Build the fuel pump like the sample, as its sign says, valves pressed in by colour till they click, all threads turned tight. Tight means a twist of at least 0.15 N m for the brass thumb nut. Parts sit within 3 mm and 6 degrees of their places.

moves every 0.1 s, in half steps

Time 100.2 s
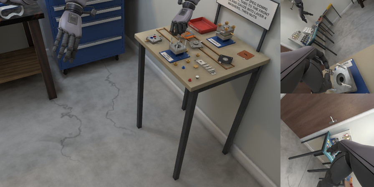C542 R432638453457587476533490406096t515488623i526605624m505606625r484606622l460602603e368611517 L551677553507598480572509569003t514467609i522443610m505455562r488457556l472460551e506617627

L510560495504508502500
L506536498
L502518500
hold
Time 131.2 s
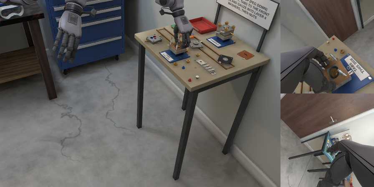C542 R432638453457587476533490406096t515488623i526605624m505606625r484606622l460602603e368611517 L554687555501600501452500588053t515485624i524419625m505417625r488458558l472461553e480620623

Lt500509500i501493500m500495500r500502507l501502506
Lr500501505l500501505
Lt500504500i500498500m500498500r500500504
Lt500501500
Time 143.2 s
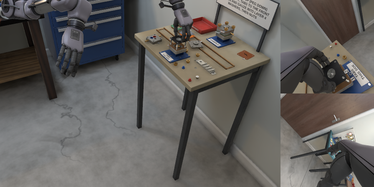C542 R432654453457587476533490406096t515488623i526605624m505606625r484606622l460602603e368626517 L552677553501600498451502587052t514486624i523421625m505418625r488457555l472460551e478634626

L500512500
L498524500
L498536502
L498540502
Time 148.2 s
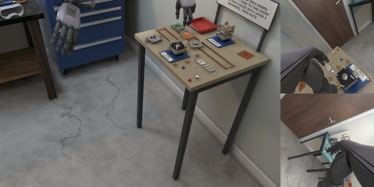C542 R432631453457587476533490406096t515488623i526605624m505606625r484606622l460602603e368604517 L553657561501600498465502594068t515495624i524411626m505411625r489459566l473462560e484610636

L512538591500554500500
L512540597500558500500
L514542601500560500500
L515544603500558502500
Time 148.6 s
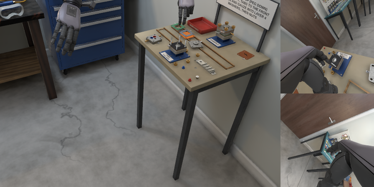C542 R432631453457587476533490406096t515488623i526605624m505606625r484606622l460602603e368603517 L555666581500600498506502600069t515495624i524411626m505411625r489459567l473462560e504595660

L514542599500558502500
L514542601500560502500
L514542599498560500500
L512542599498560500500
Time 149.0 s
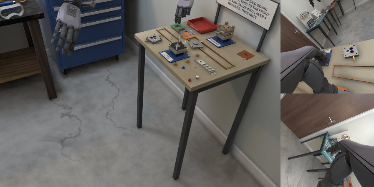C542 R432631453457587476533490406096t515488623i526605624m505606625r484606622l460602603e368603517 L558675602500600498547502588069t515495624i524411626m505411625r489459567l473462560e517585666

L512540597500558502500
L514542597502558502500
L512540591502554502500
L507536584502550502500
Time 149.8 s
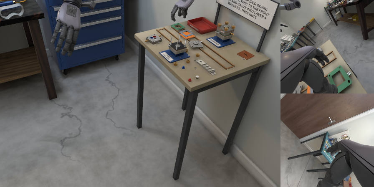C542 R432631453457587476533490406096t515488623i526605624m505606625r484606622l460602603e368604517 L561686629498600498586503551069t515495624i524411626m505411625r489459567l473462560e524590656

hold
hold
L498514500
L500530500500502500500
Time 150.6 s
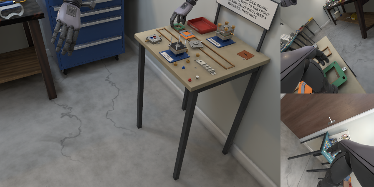C542 R432631453457587476533490406096t515488623i526605624m505606625r484606622l460602603e368604517 L561697629498600499587502550069t515495624i524411626m505411625r489459567l473462560e525597644

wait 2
L500500500
hold
Lt500499500i500501500m500502500
Lt500495500i500504500m500505500
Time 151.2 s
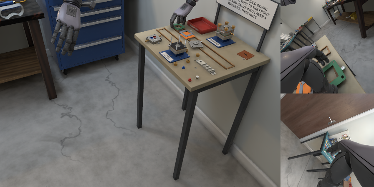C542 R432631453457587476533490406096t515488623i526605624m505606625r484606622l460602603e368604517 L561698629499600499587501550069t515495624i524412626m505411625r489459567l473462560e525597643

Lt500492500i499508500m500509500
Lt500489500i499510500m500510500
Lt500495500i499510500m500505500
Lt500503500i500504500m500499500
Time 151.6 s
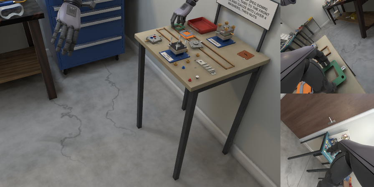C542 R432631453457587476533490406096t515488623i526605624m505606625r484606622l460602603e368604517 L561698629499600499587501550053t515488625i523421626m505419626r489459567l473462560e525597643

Lt501500500i500501500m500501500
Lt501492499i500504499m500504499r500500498l500500499
Lt501483498i499507499m500509498r500500497l500500497
Lt501479497i499510498m500510498
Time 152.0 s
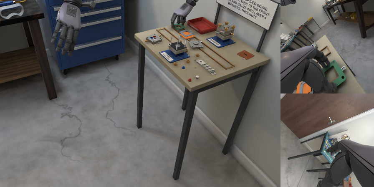C542 R432631453457587476533490406096t515488623i526605624m505606625r484606622l460602603e368604517 L561698630499600499587501550053t515489624i523421625m505420625r489459565l473462559e525597643

Lr500500497
Lt502479497r500500497l500500498
Ll500500498
Lr500500497l500500498
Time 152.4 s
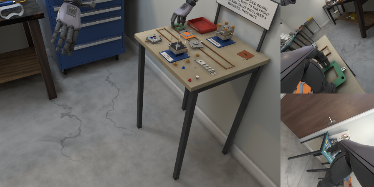C542 R432631453457587476533490406096t515488623i526605624m505606625r484606622l460602603e368604517 L561698630499600499587501550053t513489624i523422625m505420625r489459561l473462555e525597643

Ll500500498
hold
L500492498r500499497l500499498
L500482498
L500462498
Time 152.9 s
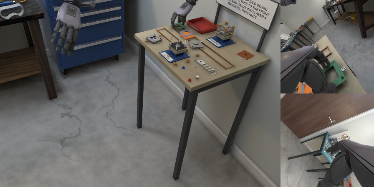C542 R432631453457587476533490406096t515488623i526605624m505606625r484606622l460602603e368604517 L561696629499600499587501550053t513489624i523422625m505420625r488459557l473462553e524597645

L500444494500496500500r500499498l500499498
L499422486500490500500
L498410476498484502500
L495410462498478502500
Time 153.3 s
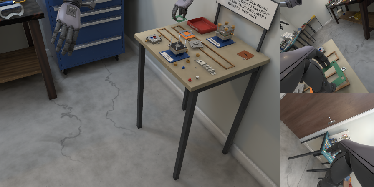C542 R432631453457587476533490406096t515488623i526605624m505606625r484606622l460602603e368603517 L561681626499600500583501555053t513488624i523422625m505420625r488458556l472461551e523586661

L494428448498470500500
L488452427498460500500
L487472411498450502500
L486488399498444502500
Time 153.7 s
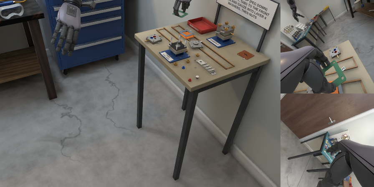C542 R432631453457587476533490406096t515488623i526605624m505606625r484606622l460602603e368604517 L559670612499600499565501576053t513488624i523422625m505420625r488458555l472461551e524578669

L487496395500440500500
L487500391500438500500
L487502391498438498500
L487502391498438498500
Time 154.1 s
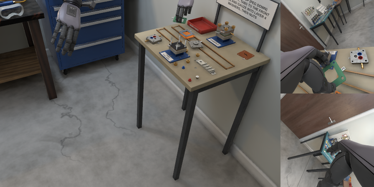C542 R432631453457587476533490406096t515488623i526605624m505606625r484606622l460602603e368604517 L556669590499600499527501596053t513488624i523422625m505420625r488458555l472461551e513589664

L487502389498438498500
L487500389500436498500
L487502389500436498500
L488512401500444498500
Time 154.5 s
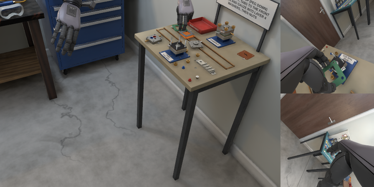C542 R432631453456587476533490406096t515488623i526605624m505606625r484606622l460602603e368604517 L553669567499600498482502598053t513488624i523422625m505420625r488458555l472461551e492606645

L491520414500452498500
L493522438502466498500
L495518462502480498500
L497512482500490498500
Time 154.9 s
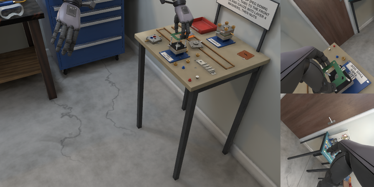C542 R432631453456587476533490406096t515488623i526605624m505606625r484606622l460602603e368604517 L552673554500600498458502591053t513488624i523422625m505420625r488458555l472461551e480612625

L498506494500496500500
hold
hold
L500506500502500498500
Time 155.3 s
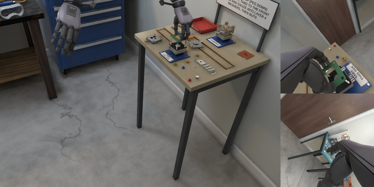C542 R432631453457587476533490406096t515488623i526605624m505606625r484606622l460602603e368604517 L551674552500600498456502590053t513488624i523422625m505420625r488458555l472461551e479612624

L500510500504500498500
L500508500
L502504500
L502504500
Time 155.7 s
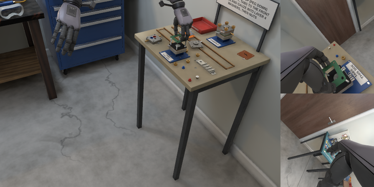C542 R432631453457587476533490406096t515488623i526605624m505606625r484606622l460602603e368604517 L551675553501600500456501590053t513488624i523422625m505420625r488458555l472461551e479612623

hold
L500502500
L498502502
hold
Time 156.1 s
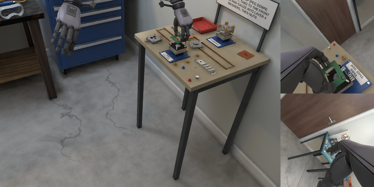C542 R432631453457587476533490406096t515488623i526605624m505606625r484606622l460602603e368604517 L552676553501600500456501590053t513488624i523422625m505420625r488458555l472461551e479612623

L498502500
L500502498
L500502498
L502502498
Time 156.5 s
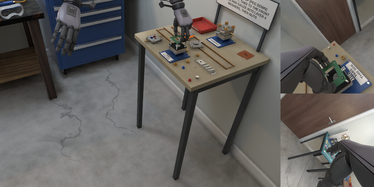C542 R432631453457587476533490406096t515488623i526605624m505606625r484606622l460602603e368604517 L551677553501600500456501590053t513488624i523422625m505420625r488458555l472461551e479613622

hold
hold
hold
L500512500
L500524500
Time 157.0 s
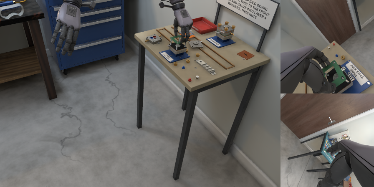C542 R432631453457587476533490406096t515488623i526605624m505606625r484606622l460602603e368604517 L552678552501600500456501590053t513488624i523422625m505420625r488458555l472461551e479613622

L498534500
L498538502
L500532502
L500520500
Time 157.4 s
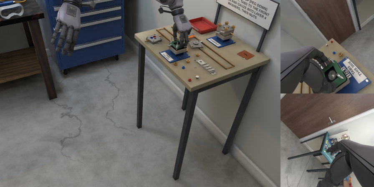C542 R432631453457587476533490406096t515488623i526605624m505606625r484606622l460602603e368604517 L551685553501600500456501590053t513488624i523422625m505420625r488458555l472461551e480613621

L500508500
hold
hold
Lr500499500l500499500
Lt503487499i500504500m500504499r500500502l500500502
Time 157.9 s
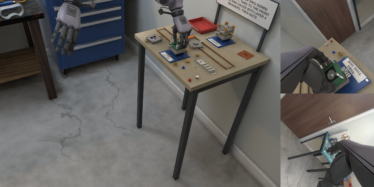C542 R432631453457587476533490406096t515488623i526605624m505606625r484606622l460602603e368604517 L551686553501600500456501590053t513488624i523422625m505420625r488457555l472461551e480613621

Lt502501501i501493501m500494500r500502506l500501504
Lt502511500i501486500m500487500r500502506l501503506
Lt501514500i501485500m500486500r500501505l501502506
Li501490499m500491500r500501506l500501505
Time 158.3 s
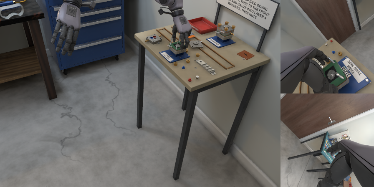C542 R432631453457587476533490406096t515488623i526605624m505606625r484606622l460602603e368604517 L551686553501600500456501590076t515498625i525408626m505407626r489459562l473463558e480613621

Lt500505500
Lt500501500
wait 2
Li500501500
L500490500
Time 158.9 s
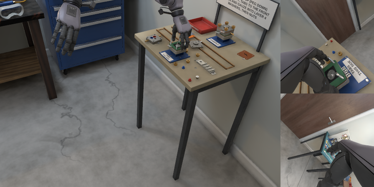C542 R432631453457587476533490406096t515488623i526605624m505606625r484606622l460602603e368604517 L551686553501600500456501590080t515501625i525406625m505406625r489460566l473463560e480613621

L500480500
L500474502
L496468504500498500500
L491452511
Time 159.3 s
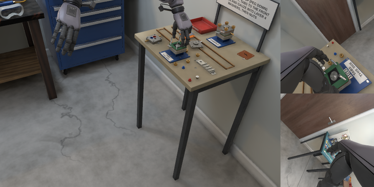C542 R432631453457587476533490406096t515488623i526605624m505606625r484606622l460602603e368604517 L551680553501600500455501589080t515501625i525407625m505406625r489460566l473463560e479613622

L482442522500496500500
L467450543500494500500
L451466562500492502500
L438486577498490502500
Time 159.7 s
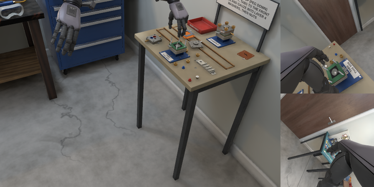C542 R432631453457587476533490406096t515488623i526605624m505606625r484606622l460602603e368604517 L546671559502600500452501588080t515501625i525407625m505406625r489460566l473463560e471610631

L435496584498488500500
L435506582500488500500
L436514580500490500500
L446530569500490500500
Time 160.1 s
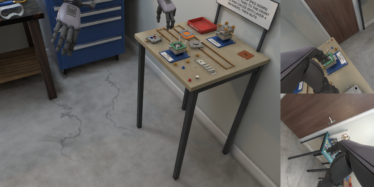C542 R432631453457587476533490406096t515488623i526605624m505606625r484606622l460602603e368604517 L531671578501600499444502583080t515501625i525407625m505406625r489460566l473463560e457600646

L457546558500492500500
L465560543500494502500
L475564532500496502500
L484554519500498500500
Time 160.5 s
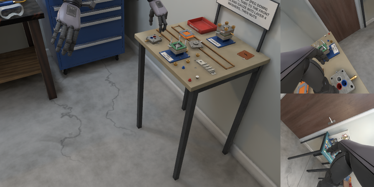C542 R432631453457587476533490406096t515488623i526605624m505606625r484606622l460602603e368604517 L523682588500600499440501580080t515501625i525407625m505406625r489460566l473463560e453596650

L493538509
L498518502
hold
L500500500
hold
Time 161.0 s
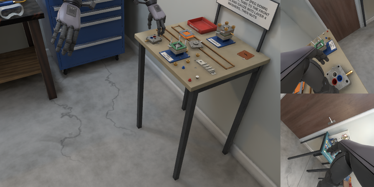C542 R432631453457587476533490406096t515488623i526605624m505606625r484606622l460602603e368604517 L522687589501600499440501580080t515501625i525407625m505406625r489460566l473463560e453596649

L500502500
L500514500
L500528500500498500500
L498544500
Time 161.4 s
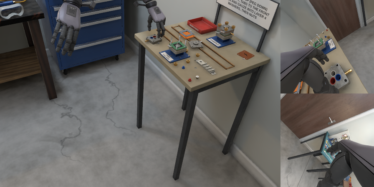C542 R432631453457587476533490406096t515488623i526605624m505606625r484606622l460602603e368604517 L522690589501600499440501580080t515501625i525407625m505406625r489460566l473463560e454597648

L498552502
L498542502
L500526500
L500512500
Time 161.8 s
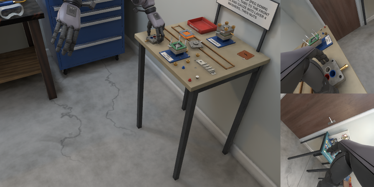C542 R432631453457587476533490406096t515488623i526605624m505606625r484606622l460602603e368604517 L522699589501600499440501580080t515501625i525407625m505406625r489460566l473463560e456600645

hold
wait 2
Lt500498500i500505500m500503500
Lt500494500i499508500m500507500
Lt500491500i499511500m500510500
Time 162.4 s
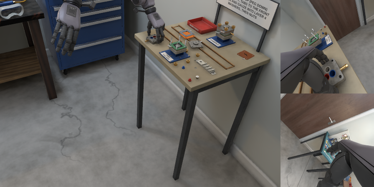C542 R432631453457587476533490406096t515488623i526605624m505606625r484606622l460602603e368604517 L522699589501600499440501580074t515499625i524411625m505409625r489460566l473463560e456600645

Lt500489500i499506500m500511500
Lt500501500i500501500m500502500
Lt500490500i500506500m500503499r500500499l500499499
Lt501478499i499511500m500508498r500500497l500500497
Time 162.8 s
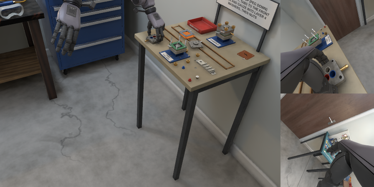C542 R432631453457587476533490406096t515488623i526605624m505606625r484606622l460602603e368604517 L522699589501600499440501580066t515496625i524415625m505414625r489460566l473462559e456600645

Lt502469497i499515499m500512498
Lm500512498r500500497l500500497
Lt502469496i499517499m500514498r500500497l500500498
Ll500500498
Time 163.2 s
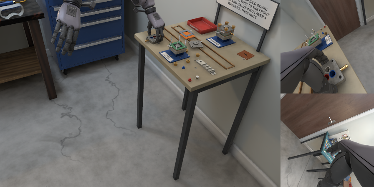C542 R432631453457587476533490406096t515488623i526605624m505606625r484606622l460602603e368604517 L522699589501600499440501580064t514494625i524415625m505414625r489460562l473463556e456600645

Lr500500497l500500498
Lt503470496r500500497l500499498
L500496500
L500488500r500499497l500499498
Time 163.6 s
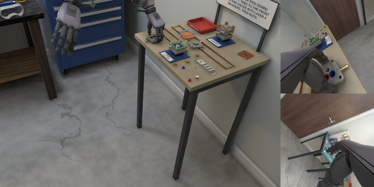C542 R432631453457587476533490406096t515488623i526605624m505606625r484606622l460602603e368604517 L522699589501600499440501580064t514494625i524415626m505414625r489460559l473462554e456600645

L500472498
L502454498500502500500
L505432494500508500500r500499499l500499499
L507412491500512500500
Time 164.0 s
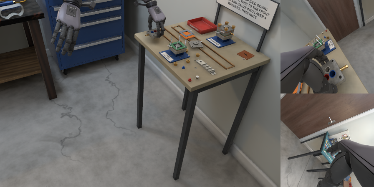C542 R432631453457587476533490406096t515488623i526605624m505606625r484606622l460602603e368604517 L522687588501600499443501582064t514494625i524415626m505414625r488459556l472461552e454597649

L513406487500518500500
L516414481500526500500t504470496r500499499l500499499
L522430474498536500500
L529452465498548500500
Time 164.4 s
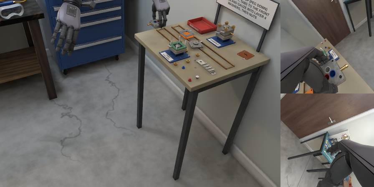C542 R432631453457587476533490406096t515488623i526605624m505606625r484606622l460602603e368604517 L526671584501600499461502592064t516494625i524415626m505414625r488457555l472460551e458595656

L537472457500558500500
L540488451500564502500
L542498446500570502500
L544500448500570500500
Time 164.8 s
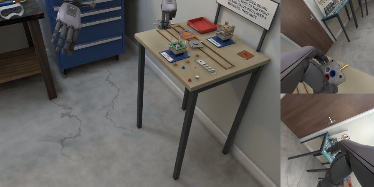C542 R432631453457587476533490406096t515488623i526605624m505606625r484606622l460602603e368604517 L533669575500600499502501600064t516494625i524415626m505415625r488457555l472460551e480601655

L544500446498570500500
L546500446500570502500
L546500446500572502500
L546500444500572502500
